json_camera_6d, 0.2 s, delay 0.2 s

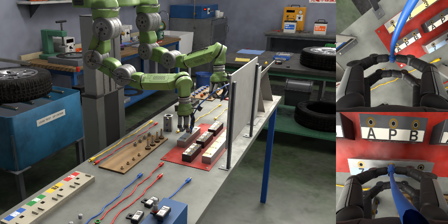R 95 95 1743, 9 95 29, -38 31 -87, 9, tips 18 -13 131, 18 12 130, -18 5 131, -18 -5 131. L 280 -68 1871, 7 98 18, -88 15 -45, 9, tips 19 13 131, 18 -12 131, -18 -5 129, -18 5 129. Base. Camera 720, 1 -94 -34
{"right": {"position": [0.095, 0.095, 1.743], "rotation": [0.921, 0.032, -0.389, -0.379, 0.306, -0.873], "gripper": 0.009, "thumb": [0.018, -0.013, 0.131], "index": [0.018, 0.012, 0.130], "middle": [-0.018, 0.005, 0.131], "ring": [-0.018, -0.005, 0.131]}, "left": {"position": [0.280, -0.068, 1.871], "rotation": [0.471, 0.127, -0.873, -0.879, 0.150, -0.452], "gripper": 0.009, "thumb": [0.019, 0.013, 0.131], "index": [0.018, -0.012, 0.131], "middle": [-0.018, -0.005, 0.129], "ring": [-0.018, 0.005, 0.129]}, "base": [0.000, 0.000, 0.000]}

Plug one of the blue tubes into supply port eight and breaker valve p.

{"right": {"position": [0.093, 0.097, 1.744], "rotation": [0.921, 0.036, -0.387, -0.379, 0.308, -0.873], "gripper": 0.000, "thumb": [0.019, 0.006, 0.118], "index": [0.018, -0.017, 0.108], "middle": [-0.018, -0.024, 0.106], "ring": [-0.018, 0.024, 0.105]}, "left": {"position": [0.280, -0.068, 1.871], "rotation": [0.471, 0.126, -0.873, -0.879, 0.150, -0.452], "gripper": 0.000, "thumb": [0.019, -0.006, 0.119], "index": [0.017, 0.018, 0.105], "middle": [-0.018, 0.019, 0.108], "ring": [-0.018, -0.019, 0.108]}, "base": [0.000, 0.000, 0.000]}
